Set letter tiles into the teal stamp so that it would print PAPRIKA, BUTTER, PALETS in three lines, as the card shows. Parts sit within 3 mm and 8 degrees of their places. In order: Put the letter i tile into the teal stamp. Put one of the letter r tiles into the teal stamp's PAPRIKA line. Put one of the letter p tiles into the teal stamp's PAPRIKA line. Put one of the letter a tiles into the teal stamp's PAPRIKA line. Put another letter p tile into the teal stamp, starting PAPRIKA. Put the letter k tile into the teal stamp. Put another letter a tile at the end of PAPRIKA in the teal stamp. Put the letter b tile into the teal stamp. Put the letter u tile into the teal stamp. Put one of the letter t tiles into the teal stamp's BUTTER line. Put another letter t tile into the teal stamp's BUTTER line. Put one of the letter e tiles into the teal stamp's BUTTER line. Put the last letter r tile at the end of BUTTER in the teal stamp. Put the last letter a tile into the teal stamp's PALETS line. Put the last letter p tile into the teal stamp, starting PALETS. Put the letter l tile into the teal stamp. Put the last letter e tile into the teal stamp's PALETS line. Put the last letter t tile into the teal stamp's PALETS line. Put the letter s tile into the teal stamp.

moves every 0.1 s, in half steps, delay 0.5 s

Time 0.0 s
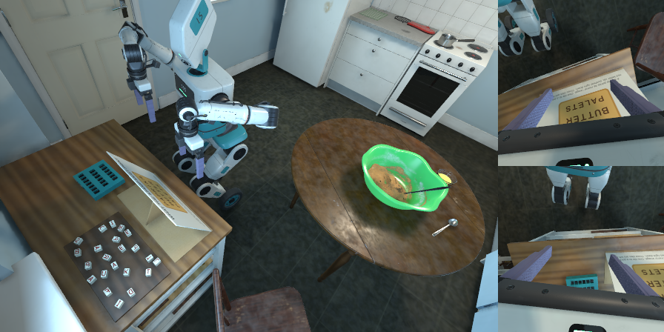C549 R406689475500600500560500420128e381635544 L465694408500600500560500420128e533646434

hold
R500496500 L500496500
R500488500e500488500 L500488500e500488500
R500476500e500474500 L500476500e500476500
R500466500e500464500 L500466500e500466500
R500458500e500460500 L500458500e500460500
R500448500e502456499 L500450500e496454502
R500450500e502456499 L500450500e497454504
R500458500e502458499 L500456500e498458501
R500460500e500460500 L500460500e500460500
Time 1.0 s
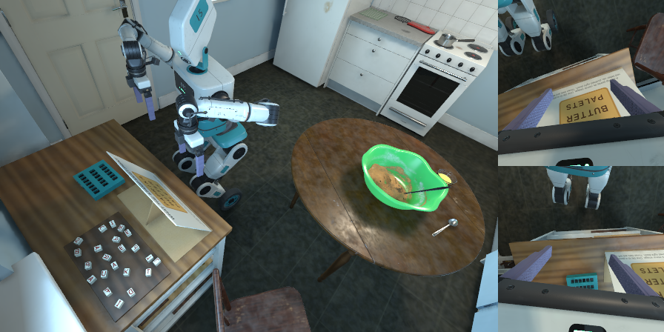C549 R406685475500600500560500420128e381632544 L465690408500600500560500420128e533643434

R500462500e498460501 L500464500e502462499
R500462500e498460501 L500462500e500460500
R500460500e500460500 L500460500e500460500
R500458500e500460500 L500458500e500460500
R500458500e500460500 L500458500e500458500
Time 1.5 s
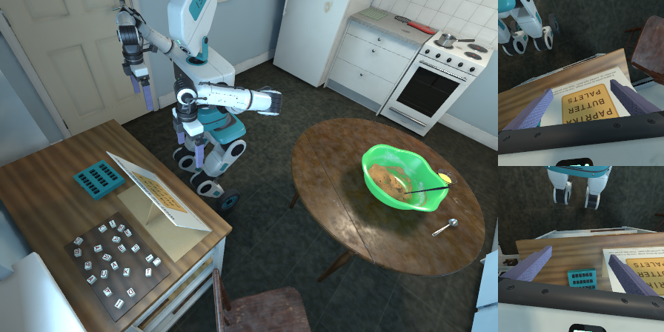C549 R406672475500600500560500420128e381621544 L465677408500600500560500420128e533631434

R500460500e500460500 L500460500e500458500
R500462500e500460500 L500462500e500460500
R500462500e500460500 L500462500e500460500
R500462500e500460500 L500462500e500462500
R500462500e500460500 L500462500e500462500
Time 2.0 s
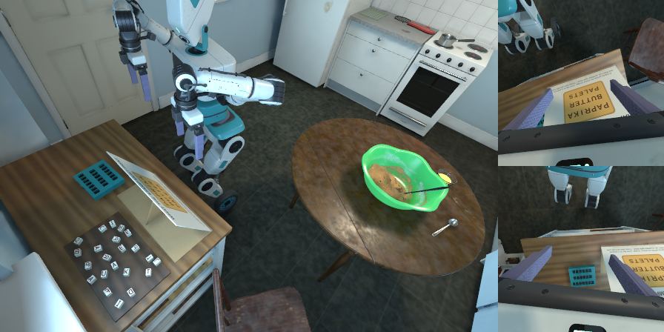C549 R406660475500600500560500420128e381609544 L465666408500600500560500420128e533620434

R500462500e500460500 L500462500e500462500
R500466500e498462501 L500466500e502464499
R500476500e496466500 L500476500e503470496
R500488500e496482500 L500488500e503484496
hold
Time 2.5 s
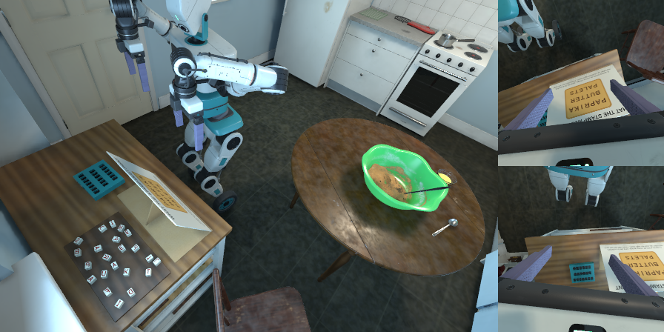C549 R406650475500600500560500420128e381598544 L465655408500600500560500420128e533608434

hold
hold
hold
hold
B500500502
